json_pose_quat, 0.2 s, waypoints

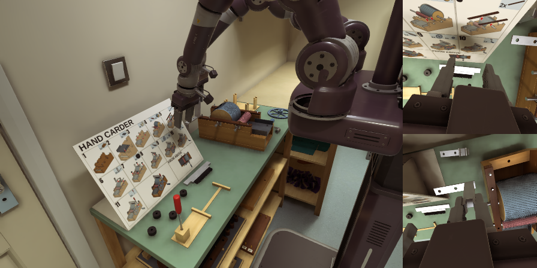R 565 -9 229, 8 2 -100, 2 -100 -1, 20. L 513 164 211, 27 -2 -96, -8 -100 0, 50. Base. Camera -5 752 581, 52 -70 -48, -82 -56 -7
{"right": {"position": [0.565, -0.009, 0.229], "rotation": [0.008, -0.999, -0.008, -0.038], "gripper": 0.020}, "left": {"position": [0.513, 0.164, 0.211], "rotation": [0.003, 0.990, -0.042, 0.134], "gripper": 0.050}, "base": [0.000, 0.000, 0.000]}

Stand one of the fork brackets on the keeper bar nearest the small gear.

{"right": {"position": [0.556, -0.033, 0.269], "rotation": [0.016, -0.997, 0.062, -0.051], "gripper": 0.000}, "left": {"position": [0.525, 0.147, 0.254], "rotation": [0.004, 0.990, -0.042, 0.132]}}
